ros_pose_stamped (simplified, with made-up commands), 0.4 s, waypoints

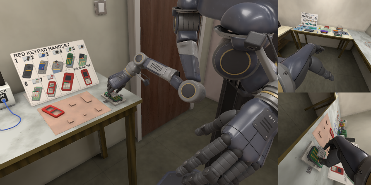R 424 -271 875, 34 -44 -83, 81 58 2, 21, tips 15 21 125, 15 71 126, 6 44 72, -10 41 64, -21 39 58. L 249 421 1136, 61 -33 -72, -52 -85 -5, 96, tips 15 12 123, 21 -106 124, 4 -106 125, -13 -107 122, -28 -104 102. Base. Camera 366 669 1401, -7 -87 -49, -100 9 -1
right_pose: {position: {x: 0.4235, y: -0.2713, z: 0.8754}, orientation: {x: 0.440, y: 0.850, z: -0.121, w: 0.261}}
right_gripper: {position: 0.0213}
right_thumb: {thumb_x: 0.0148, thumb_y: 0.0212, thumb_z: 0.1245}
right_index: {index_x: 0.0151, index_y: 0.0713, index_z: 0.1259}
right_middle: {middle_x: 0.0063, middle_y: 0.0436, middle_z: 0.0725}
right_ring: {ring_x: -0.0095, ring_y: 0.0406, ring_z: 0.0640}
right_little: {little_x: -0.0212, little_y: 0.0393, little_z: 0.0583}
left_pose: {position: {x: 0.2489, y: 0.4208, z: 1.1363}, orientation: {x: 0.890, y: -0.262, z: 0.364, w: 0.078}}
left_gripper: {position: 0.0960}
left_thumb: {thumb_x: 0.0150, thumb_y: 0.0120, thumb_z: 0.1231}
left_index: {index_x: 0.0211, index_y: -0.1056, index_z: 0.1242}
left_middle: {middle_x: 0.0040, middle_y: -0.1062, middle_z: 0.1253}
left_ring: {ring_x: -0.0126, ring_y: -0.1069, ring_z: 0.1215}
left_little: {little_x: -0.0282, little_y: -0.1044, little_z: 0.1022}
base: {forward: 0.0000, left: 0.0000, turn_left: 0.000}

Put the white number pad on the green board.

right_pose: {position: {x: 0.4090, y: -0.2728, z: 0.8689}, orientation: {x: 0.440, y: 0.851, z: -0.125, w: 0.257}}
right_gripper: {position: 0.0195}
right_thumb: {thumb_x: 0.0148, thumb_y: 0.0223, thumb_z: 0.1243}
right_index: {index_x: 0.0151, index_y: 0.0700, index_z: 0.1257}
right_middle: {middle_x: 0.0063, middle_y: 0.0436, middle_z: 0.0731}
right_ring: {ring_x: -0.0096, ring_y: 0.0406, ring_z: 0.0638}
right_little: {little_x: -0.0207, little_y: 0.0393, little_z: 0.0589}
left_pose: {position: {x: 0.2492, y: 0.4208, z: 1.1364}, orientation: {x: 0.890, y: -0.262, z: 0.364, w: 0.078}}
base: {forward: -0.0001, left: -0.0001, turn_left: 0.000}
